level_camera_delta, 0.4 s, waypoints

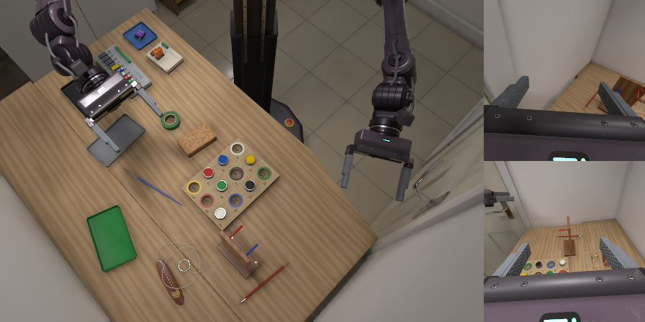R -242 694 369, 67 31 -67, -71 3 -70, 110. L 270 747 245, -24 28 -93, -97 -6 24, 110. Base. Camera 1035, -2 92 39, 100 2 0

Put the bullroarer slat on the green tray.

R500499501500500500500 L500500501500500500500 B525456537
